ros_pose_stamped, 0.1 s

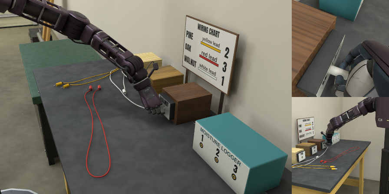R 109 -725 35, 36 -29 -89, -87 -46 -20, 2, tips 13 28 89, 16 48 91, 6 38 53, -9 36 47, -18 35 42. Base. Camera -826 -738 586, 88 6 -46, 8 -100 2
pose: {position: {x: 0.1091, y: -0.7252, z: 0.0353}, orientation: {x: 0.821, y: -0.519, z: 0.235, w: 0.028}}
gripper: {position: 0.0017}
thumb: {thumb_x: 0.0127, thumb_y: 0.0285, thumb_z: 0.0893}
index: {index_x: 0.0155, index_y: 0.0480, index_z: 0.0908}
middle: {middle_x: 0.0056, middle_y: 0.0375, middle_z: 0.0530}
ring: {ring_x: -0.0089, ring_y: 0.0362, ring_z: 0.0466}
little: {little_x: -0.0185, little_y: 0.0353, little_z: 0.0424}
base: {forward: 0.0000, left: 0.0000, turn_left: 0.000}

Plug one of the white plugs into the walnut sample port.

pose: {position: {x: 0.1086, y: -0.7228, z: 0.0341}, orientation: {x: 0.823, y: -0.517, z: 0.233, w: 0.027}}
gripper: {position: 0.0003}
thumb: {thumb_x: 0.0165, thumb_y: 0.0465, thumb_z: 0.0788}
index: {index_x: 0.0194, index_y: 0.0298, index_z: 0.0780}
middle: {middle_x: 0.0056, middle_y: 0.0370, middle_z: 0.0536}
ring: {ring_x: -0.0091, ring_y: 0.0364, ring_z: 0.0463}
little: {little_x: -0.0181, little_y: 0.0353, little_z: 0.0424}
base: {forward: 0.0001, left: -0.0001, turn_left: 0.000}
